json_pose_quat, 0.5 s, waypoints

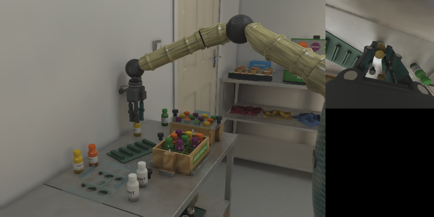R 913 -440 912, 0 1 -100, -14 -99 -1, 23. Base. Camera 316 845 1399, 33 -90 -30, -94 -34 -1
{"arm": {"position": [0.913, -0.440, 0.912], "rotation": [0.006, -0.997, 0.071, 0.001], "gripper": 0.023}, "base": [0.000, 0.000, 0.000]}

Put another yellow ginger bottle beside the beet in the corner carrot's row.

{"arm": {"position": [0.873, -0.413, 0.988], "rotation": [0.005, -0.998, 0.070, 0.000], "gripper": 0.019}}
